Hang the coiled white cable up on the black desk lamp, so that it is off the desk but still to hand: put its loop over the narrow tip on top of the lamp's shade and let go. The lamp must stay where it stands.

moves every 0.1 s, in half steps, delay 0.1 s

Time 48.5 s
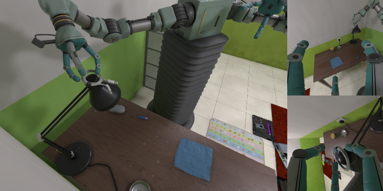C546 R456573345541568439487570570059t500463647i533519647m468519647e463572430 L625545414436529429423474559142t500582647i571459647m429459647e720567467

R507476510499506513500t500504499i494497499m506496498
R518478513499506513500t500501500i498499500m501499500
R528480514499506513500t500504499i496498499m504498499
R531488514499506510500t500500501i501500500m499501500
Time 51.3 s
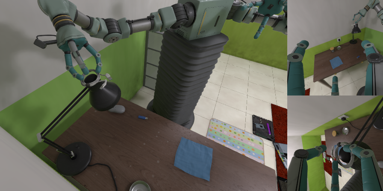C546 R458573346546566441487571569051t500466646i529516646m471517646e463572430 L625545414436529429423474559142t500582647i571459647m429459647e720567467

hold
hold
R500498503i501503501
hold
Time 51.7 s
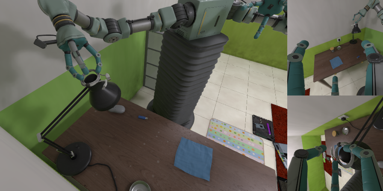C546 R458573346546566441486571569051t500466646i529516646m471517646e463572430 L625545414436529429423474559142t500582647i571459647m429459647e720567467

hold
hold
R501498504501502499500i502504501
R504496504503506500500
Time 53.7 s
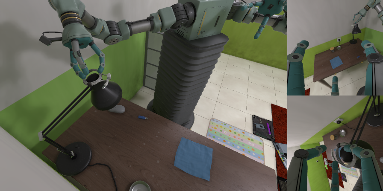C546 R459573347535571438499566575052t500466646i530517647m471517646e462576432 L625545414436529429423474559142t500582647i571459647m429459647e720566467

R494500503503506497500
R493500501503506497500
R493500501503506497500
R494498503
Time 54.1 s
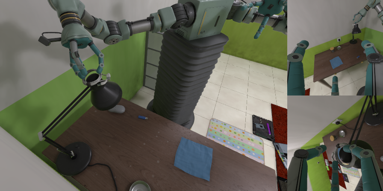C546 R458573347533571438503565576051t500466646i528516646m471517646e462575432 L625545414436529429423474559142t500582647i571459647m429459647e720566467

Ri503503501
hold
Ri503504501
Ri504504501
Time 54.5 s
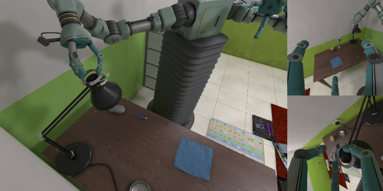C546 R457573347533571438504564576051t500466646i528516646m471517646e462575432 L625545414436529429423474559142t500582647i571459647m429459647e720566467

hold
Ri504505501
hold
hold
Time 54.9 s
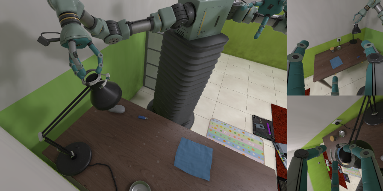C546 R457573347533571438504564576051t500466646i529516646m471517646e462575432 L625545414436529429423474559142t500582647i571459647m429459647e720566467

hold
R500496503500502500500t500499500i505506501m499501500
R500494503
R500492500500502503500
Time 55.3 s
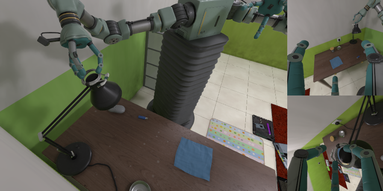C546 R457573347533571438505564577053t500465646i529517646m471517646e462575432 L625545414436529429423474559142t500582647i571459647m429459647e720566467

R500492500500502506500i505506501
R500492500500502506500i504505501
R501492501499502504500i503504501
R503494500500504503500
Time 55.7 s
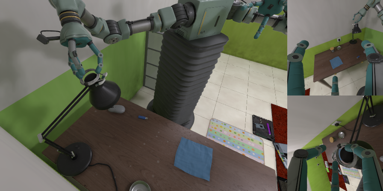C546 R457572346530572438504564577056t500465646i532519647m470518646e462574432 L625545414436529429423474559142t500582647i571459647m429459647e720566467

R504494501500504503500
R504498501500504503500i501502501
R506500503500504503500i500501501
R504502504501504501500
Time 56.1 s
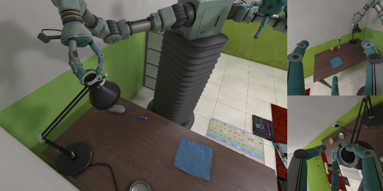C546 R457572345527573437504565576057t500465646i533520647m470518646e462575432 L625545414436529429423474559142t500582647i571459647m429459647e720566467

R504502504503504500500i499500500
R501504504501502499500i499501500
R500504503501502496500i499501500
R499502504500502494500i499501500
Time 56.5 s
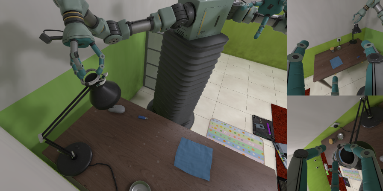C546 R458573346526574437506564577055t500465646i531518647m470518646e462575432 L625545414436529429423474559142t500582647i571459647m429459647e720566467

R497502503500502494500
R496502504500500494500
R496502504500500494500i501503500
R497500503
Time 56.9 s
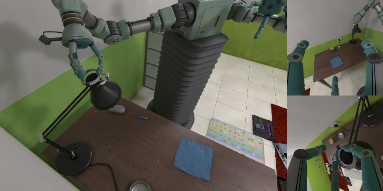C546 R457573346528573437508563577053t500465646i529516646m470518646e462576432 L625545414436529429423474559142t500582647i571459647m429459647e720566467

Ri503504501
Ri504505501
hold
Ri504506501
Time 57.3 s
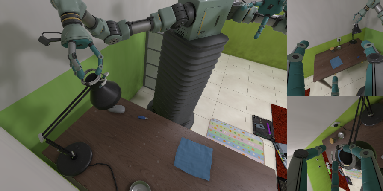C546 R457574346528573437509563577052t500465646i528516646m470518646e462576432 L625545414436529429423474559142t500582647i571459647m429459647e720566467

Ri504506502
Rt500498500i506507502m498501500
R501498504500496500500t500496500i510509501m496502500
R501496504499492499500i510509501
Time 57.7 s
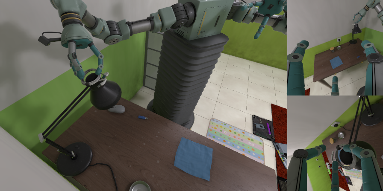C546 R457573346528573437509563577055t500464646i529517646m469518646e462575432 L625545414436529429423474559142t500582647i571459647m429459647e720566467

R501494504497488497500i510509501
R501494504497486497500i508508501
R501494504496484499500i507508501
R501494507494482500500
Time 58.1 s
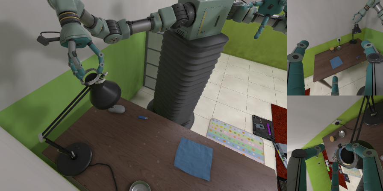C546 R457573346533572439503564577063t500461646i535520646m466520646e462574431 L625545414436529429423474559142t500582647i571459647m429459647e720566467

R500496508494482500500
R499496510494482500500
R499498510493482501500
R500498508492484503500i503505501
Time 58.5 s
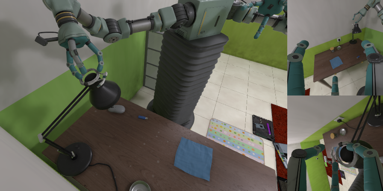C546 R458572347540570441495566575064t500461646i536521647m466520646e462573431 L625545414436529429423474559142t500582647i571459647m429459647e720566467

R500498508492484503500
R500500508493484504500i502504501
R500500508493486504500
R500500508494488506500i501504501
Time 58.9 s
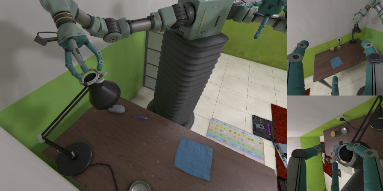C546 R458572348544568441485570570064t500461646i536521647m466520646e462572431 L625545414436529429423474559142t500582647i571459647m429459647e720566467

R499500507496492504500i501503501
hold
Ri501503500
R500498503499500499500i501503500
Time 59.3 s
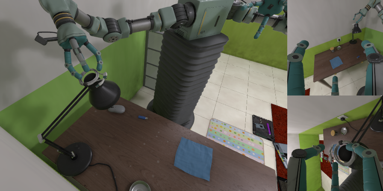C546 R457572349545568442480571568063t500461646i535520647m466520646e462572431 L625545414436529429423474559142t500582647i571459647m429459647e720566467

hold
Ri501503500
hold
hold
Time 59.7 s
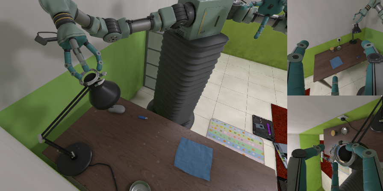C546 R457572348545567442481571567063t500461646i534520647m466520646e462573432 L625545414436529429423474559142t500582647i571459647m429459647e720566467

hold
hold
hold
R500492503501500499500i501503500
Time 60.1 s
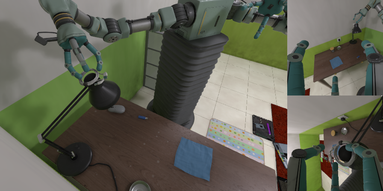C546 R457572348545567442481571567063t500461646i534520647m466520646e462573432 L625545414436529429423474559142t500582647i571459647m429459647e720566467

R499488501503500494500
R499486499504500490500
R497486497504498490500t500502500i498499500m502499500
R497490497504498490500t500506499i493494499m507496499
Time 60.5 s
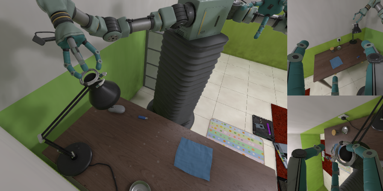C546 R457571348548567443484571569064t500461646i535522647m466520646e463571430 L625545414436529429423474559142t500582647i571459647m429459647e720566467

R496492496501498493500t500503500i498497500m502499500
R497498497500498494500i499498500m501499500
R497498497499496499500t500509498i490493497m510494497
R499500499t500503500i498498500m502499500
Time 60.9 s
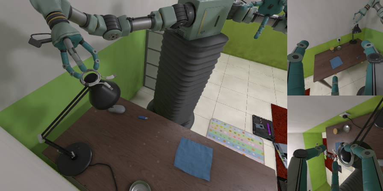C546 R456571347552565445486570569055t500465646i531518646m470518646e463567428 L625545414436529429423474559142t500582647i571459647m429459647e720566467

R497502500499496501500t500505499i493496499m506496499
R499504501497496503500t500513496i483491494m516490494
R501504504496496504500t500501500i497499500m502499500
R504502507494498508500t500511497i487492495m513493495
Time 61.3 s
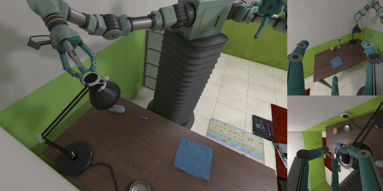C546 R456572346552565445483571568027t500476644i518510643m482510643e464566427 L625545414436529429423474559142t500582647i571459647m429459647e720566467

R506500509493498513500t500494503i509505504m492505504
R508500509490500516500
R511498509489498517500
R513500510490500516500
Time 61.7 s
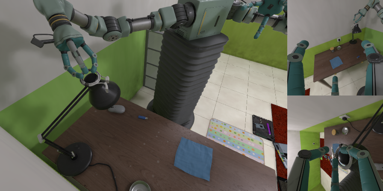C546 R457573347548566443477573565037t500472646i523513646m478513646e463570429 L625545414436529429423474559142t500582647i571459647m429459647e720566467

R514498511491498514500
R513502513493500510500
R511500511494500508500
R507502507499500501500
